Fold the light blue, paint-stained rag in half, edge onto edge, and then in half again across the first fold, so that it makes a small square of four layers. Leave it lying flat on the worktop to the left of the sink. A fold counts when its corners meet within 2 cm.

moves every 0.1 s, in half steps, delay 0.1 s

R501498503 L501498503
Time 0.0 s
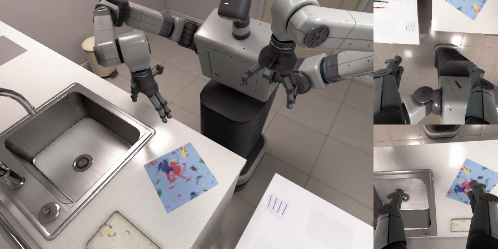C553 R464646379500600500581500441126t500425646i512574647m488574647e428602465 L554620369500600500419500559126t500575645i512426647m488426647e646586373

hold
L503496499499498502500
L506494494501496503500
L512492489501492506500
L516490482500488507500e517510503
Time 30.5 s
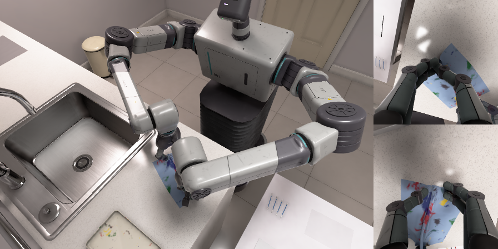C553 R479685357498600503572499570029t500477645i512523647m488522646e434621438 L498679316501600498403502524000t500503646i512498647m488494647e591616335

hold
R501502503500498500500i500499500
R501500503500496500500t500504500i500495500m500496500
R501500503500494500500
R499500502500492500500t500504500i500495500
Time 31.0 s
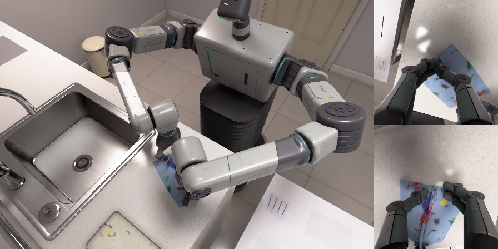C553 R479686357498600502571499571026t500478645i512520647m488521646e434621438 L498680316501600498403502524000t500503646i512498647m488494647e591616335

R499500502500490500500t500504501i500495500m500496501
R501500503500490500500t500504501i500495500m500496501
R501500503500488500500t500504500i500495500m500496500
R501500503501486498500t500505500i500495500m500495500
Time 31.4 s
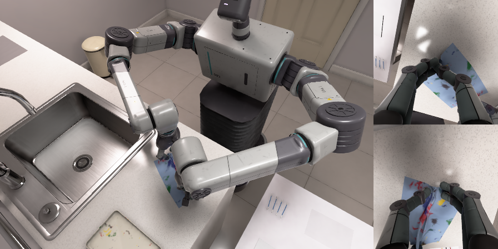C553 R479685357498600502565499576015t500483646i512515647m488516647e434622438 L498679316501600498403502524000t500503646i512498647m488494647e591616335

R499500502501484498500t500505500i500495500m500495500
R499500502500482500500t500505500i500495500m500495500
R499500502500478500500t500505500i500495500m500495500
R501500503500474500500t500505500i500495500m500495500
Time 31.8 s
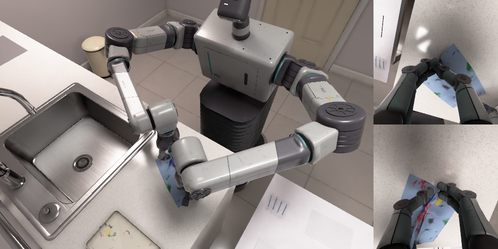C553 R478685356499600502556499583004t500489645i512509647m488511646e434622438 L498679316501600498403502524000t500503646i512498647m488494647e591616335

R499500502500470500500t500504500i500494500m500495500
R499500502501464498500t500504500i500494500m500495500
R499500502501462498500t500504500i500494499m500495500
R499500502500474500500t500505500i500495499m500495500
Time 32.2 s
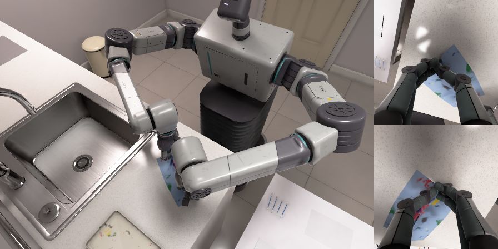C553 R478685356499600502536498593000t500493646i512505648m488506647e433624438 L498679316501600498403502524000t500503646i512498647m488494647e591616335

Rt500501499i500497498m500498499
Rt500506497i500493497m500494497
Rt500510495i500489496m500491496
Rt500513494i500488495m500489495
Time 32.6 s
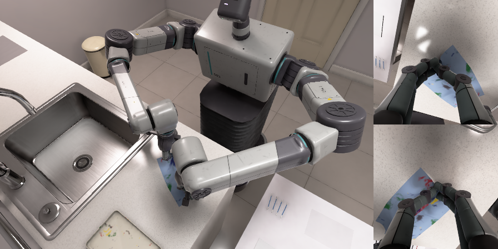C553 R478685356499600502528498596000t500493646i512504647m488506647e433624438 L498679316501600498403502524000t500503646i512498647m488494647e591616335

hold
hold
R502494501
R502484501m500489496
R502476501
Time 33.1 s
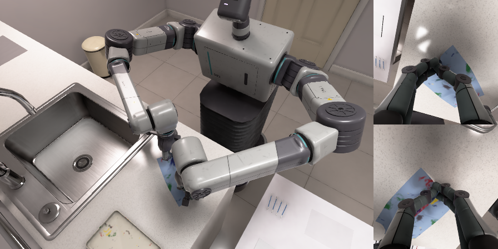C553 R478685356499600502528498596000t500494646i512501647m488506647e434623437 L498680316501600498403502524000t500503646i512498647m488494647e591616335

R501472503 L501496503
R501474503
R501480503
hold
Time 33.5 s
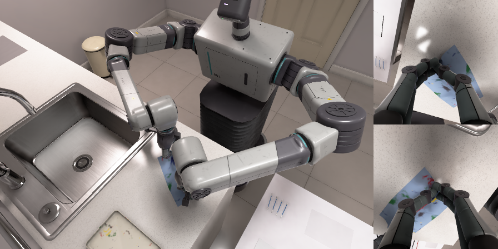C553 R478680356499600502528498596000t500494646i512501647m488505647e434622438 L498679316501600498403502524000t500503646i512498647m488494647e591616335

hold
R499496502
hold
R501496503
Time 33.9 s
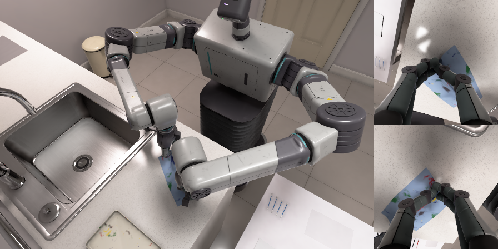C553 R478679356499600502528498596000t500494646i512501647m488505647e434621438 L498679316501600498403502524000t500503646i512498647m488494647e591616335

hold
R499492502 L501490503499500502500
R497476501498498503500 L499476502497498505500
R489458495494494510500 L497458498494494510500
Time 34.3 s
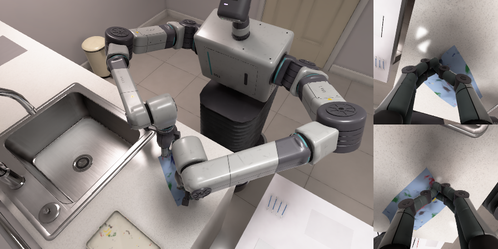C553 R478678356498600502528499596000t500494646i512501647m488505647e434621438 L498678316500600497403500523000t500503646i512498647m488494647e591615336

R477444488489488517500e514466500 L492444495490490515500
R464440475488482519500e517464499 L488440490488484519500
R452448463488476519500 L483446482487478518500
R447462453488474516500 L480460476488474516500
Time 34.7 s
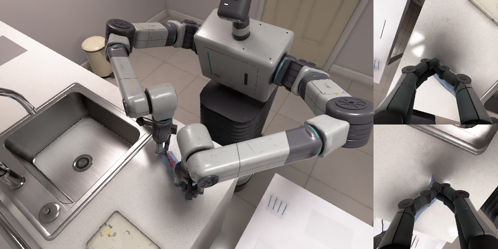C553 R471667350486599493516509598000t500494646i512501647m488505647e437613439 L496667313489599489401490513000t500503646i512498647m488494647e595611337

R445472442488472516500 L479472470488470516500
R450482438487472513500 L484482466486470515500e493486507
R460490439485472512500 L491488469485472512500
R468494446485476512500 L496492472486476510500
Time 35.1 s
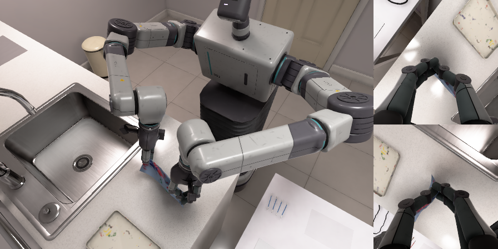C553 R460663337479596481494518598000t500494645i512501647m488506647e439613436 L492663306483596476402480493000t500503646i512498647m488494647e595608338

R480496461489482510500 L498496480489484510500
R491498478491490506500 L500500488493490507500
R496498491
hold
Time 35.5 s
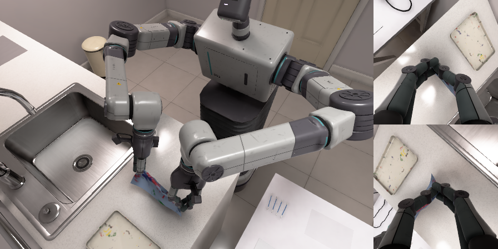C553 R457663330477593473485524596000t500494645i512501647m488506647e440614435 L491663302480593470404475486000t500503646i512498647m488494647e596608339

hold
hold
hold
hold
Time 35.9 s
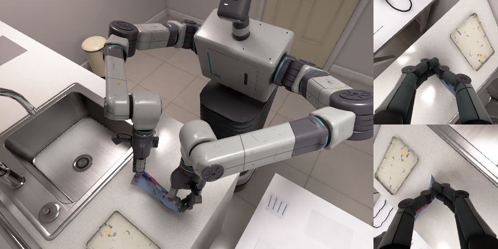C553 R457663330477593473485524596000t500494645i512501647m488506648e440614435 L491663302480593470404475486000t500503646i512498647m488494647e596608339

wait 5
L499496502
hold
hold
hold
hold
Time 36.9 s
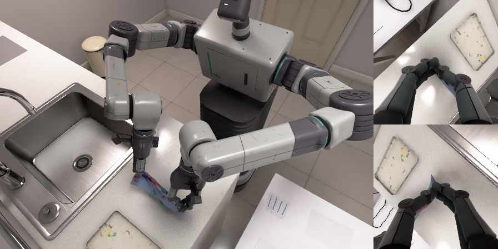C553 R457663330477593473485524596000t500494645i512501647m488506648e440614435 L491663302480593470404475486000t500503646i512498647m488494647e596608339

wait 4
R508502510490500512500 L508502510488500511500
R515506517480500525500 L514508516479500522500
R523508527473500528500 L523510524473500528500
R525512532472502525500 L526510530471500527500
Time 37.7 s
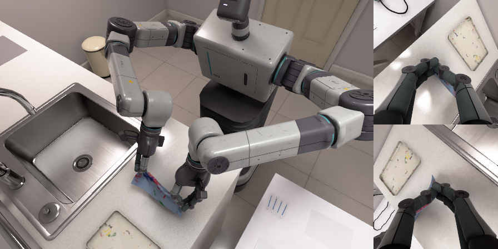C553 R459664332464585462481533592000t500494645i512501647m488506648e438610439 L493665304469585458408462490000t500503646i512498647m488494647e606607339

R529520537473500523500 L529518537473500523500
R531524541474500522500e504478512 L530524542476500520500
R533528545479500518500e507480507 L535530546479500518500
R537532547484500514500e509486501 L538532548484500514500
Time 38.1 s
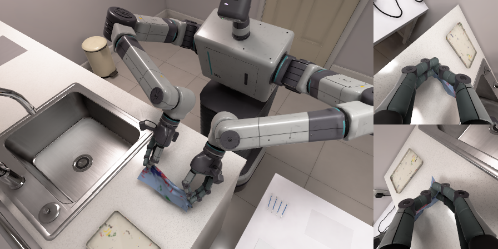C553 R465669340452570448475546585000t500494645i512501647m488506648e438605443 L500669312456571444416446499000t500503646i512498647m488494647e617608340

R538538548489500510500e509494494 L540538549489500510500e532528494
R538542548493500507500 L537540547491500506500e525536490
R534538543 L533536542
R530534538 L529534537
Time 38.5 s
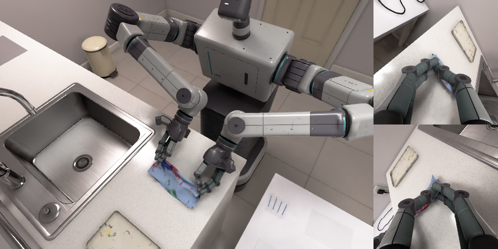C553 R473678349448564444472550582000t500494645i512501647m488506648e440604442 L507678321452564440419442502000t500503646i512498647m488494647e624613339

R521524527 L521524527
R513518520 L513518520
R507508511 L507508511
hold
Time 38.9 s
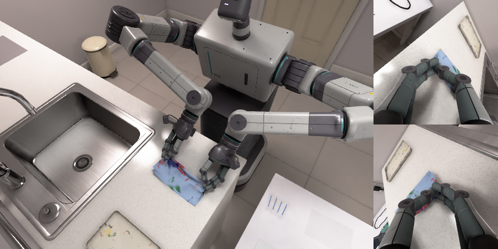C553 R477682353448564444472549582000t500494645i512501647m488506648e441605440 L511682325452564440419442502000t500503646i512498647m488494647e625615339

L501498503
hold
hold
R498498503498500499500 L496490500490508496500
L492482495480516490500
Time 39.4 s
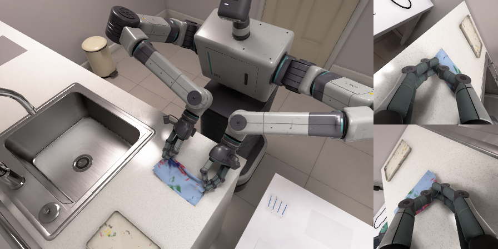C553 R477682353448565444472550582000t500494645i512501647m488506648e441605441 L510682325452564440418443505000t500503646i512498647m488494647e625615339

L485472493466526486500e487478506
L480466494456532484500
R501496503 L474460500445540482500e497498498
L472458504440546483500
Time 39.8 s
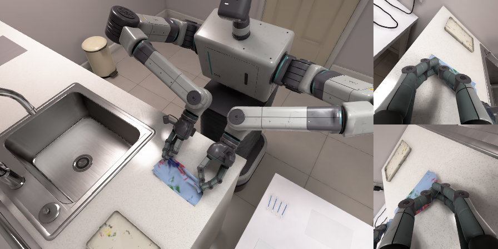C553 R476682353449564443472550582000t500494645i512501647m488506648e441605441 L506676323444551434417459538000t500503646i512498647m488493647e624611340

L470458507434552485500e517512499
L465456514432556483500e523524498
L464462520436558481500e531536496
L462466523441558477500e528538496
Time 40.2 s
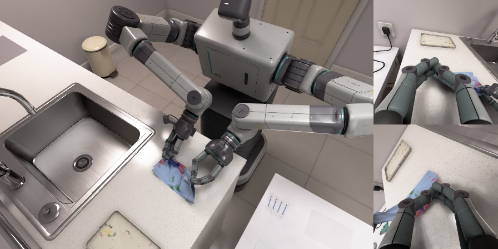C553 R477682353449565443472550582000t500494645i512501647m488506648e441605441 L499667325424530442438496578000t500503646i512498647m488494647e629616340

L461470528447554471500e517518499
L462478530453548466500e497494501
L463480529460540466500e483478501
L470488526469528471500e475478498
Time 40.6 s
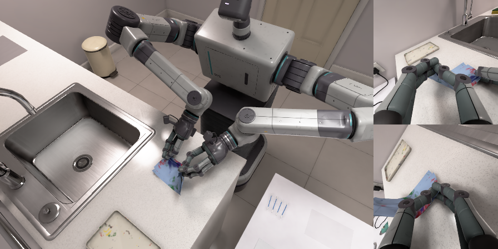C553 R477682353449564443472550582000t500494645i512501647m488506648e441605441 L491663331414532460472536589000t500503646i512498647m488494647e630616340

L482494517481516481500e478486498
hold
hold
hold
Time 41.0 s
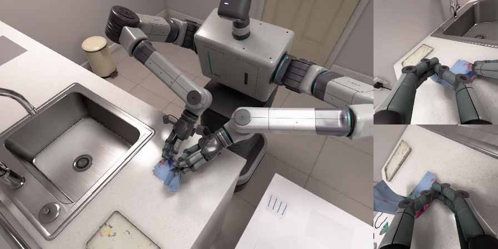C553 R477682353449564443472550582000t500494645i512501647m488506648e441605441 L488662333414536463482545587000t500503646i512498647m488494647e628614340

hold
hold
hold
Rt500511495i500493496m500490495 L496496507498502496500
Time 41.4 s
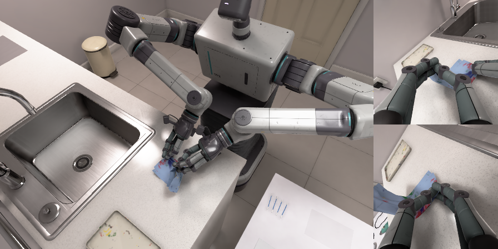C553 R477682353449564443472550582000t500494645i512501647m488506648e441605441 L488663333414536463481545587000t500503646i512498647m488494647e628614340

Rt500503497i500500498m500497497 L492496509493506493500
R500496507t500494499i500510499m500505498 L491496511490506489500
R500496512t500489500i500514500m500509499 L491498511490506489500e479488499
R499492521t500488501i500514501m500511500 L490496512490506486500e478492498
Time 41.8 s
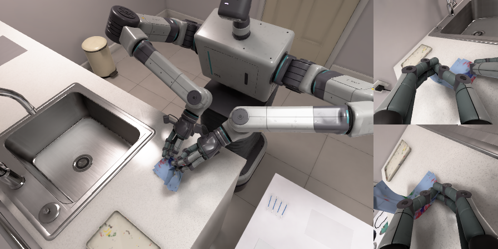C553 R477682354449564443472550582001t500490644i512507646m488509646e440605441 L487662334415539465488551585000t500503646i512498647m488494647e625611341

R495490530t500493501i500509501m500507501 L486498515487506483500e471486498
R482486548i500504500 L484500518482508479500e462480500
R464478560i500501500 L480500521478508474500e453478499
R444468566503500499500 L475506529470510465500e432460507
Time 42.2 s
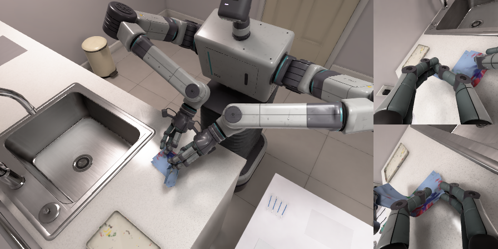C553 R473680363449564443472550582016t500483645i512516646m488516647e436603449 L484663337420547464501562579000t500503646i512498647m488494647e619607341

R426460565505500496500 L469514535461510457500e407444517
R410452557507500493500 L466522543449512449500e387452519
R405452549509500494500 L467532548442514445500
R406450537509500494500 L475540551441520444500
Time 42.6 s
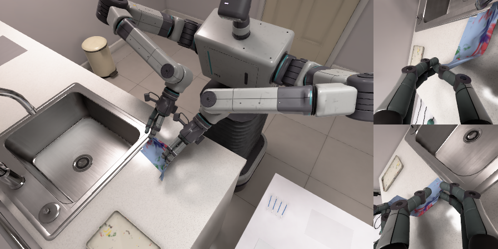C553 R455671374451569446474547584016t500483645i512516646m488516647e424604474 L477669345435559452532579553000t500503646i512498647m488494647e597596345

R413454530508502495500e471524591 L484540551443526448500
R425460521505502496500e483520568 L495542549449530449500
R445470515504500498500e490516546 L503538540459532456500e436502519
R466480509 L510532530470530462500e464514501
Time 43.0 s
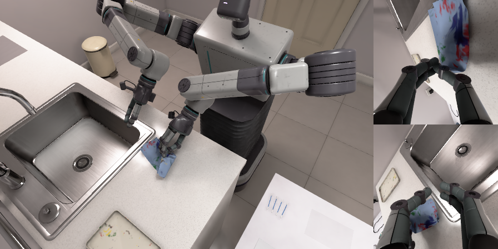C553 R439663380454573449476545586016t500483645i512516646m488516647e420608490 L475678354446561442568573513000t500503646i512498647m488494647e578590354

R483488504 L512526522481526469500
L510516514488518478500
L507504507493512489500
hold
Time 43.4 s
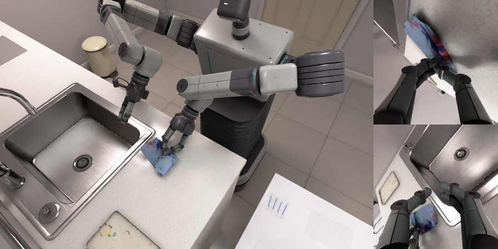C553 R437662380454573449476544586016t500483645i512516646m488516647e419609492 L477682357448563443579561495000t500503646i512498647m488494647e575591355

hold
L502498501
hold
hold
